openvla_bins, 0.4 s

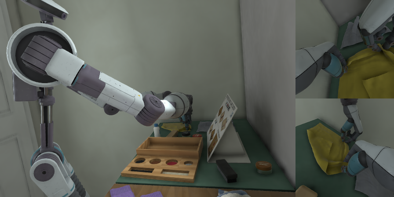R 289 210 1440, 13 98 15, 33 -19 93, 0, tips 22 46 152, 25 69 153, 8 54 91. L 292 188 1595, 13 98 15, -99 13 0, 0, tips 23 -53 149, 24 -73 151, 8 -54 88. Base. Camera 475, -13 -98 -15

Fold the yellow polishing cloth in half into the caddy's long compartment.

130 128 132 128 128 128 0 128 124 129 127 132 130 129 128 125 124 130 129 128 128 128 0 128 124 127 129 131 127 128 128 124 128 128 128
